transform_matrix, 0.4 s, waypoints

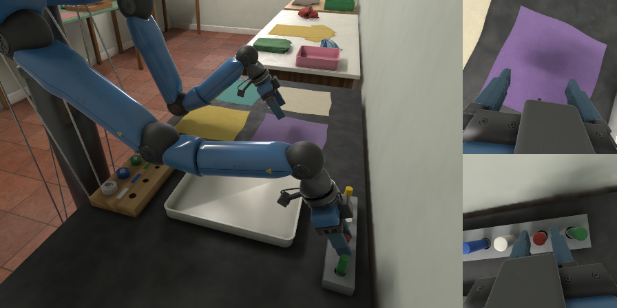R 810 -231 58, 50 0 -87, 1 -100 0, 36. L 570 291 90, 57 10 -82, 17 -98 0, 92. Base. Camera 711 -716 594, -25 78 -58, 95 31 0
right matrix: 0.866 0.007 0.500 0.810 0.007 -1.000 0.002 -0.231 0.500 0.002 -0.866 0.058; gripper: 0.036
left matrix: 0.805 0.174 0.567 0.570 0.142 -0.985 0.100 0.291 0.575 0.001 -0.818 0.090; gripper: 0.092
base: 0.000 0.000 0.000

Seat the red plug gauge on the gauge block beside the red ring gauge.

right matrix: 0.865 0.007 0.501 0.813 0.007 -1.000 0.002 -0.231 0.501 0.002 -0.865 0.055
left matrix: 0.805 0.174 0.567 0.569 0.142 -0.985 0.099 0.291 0.575 0.001 -0.818 0.090
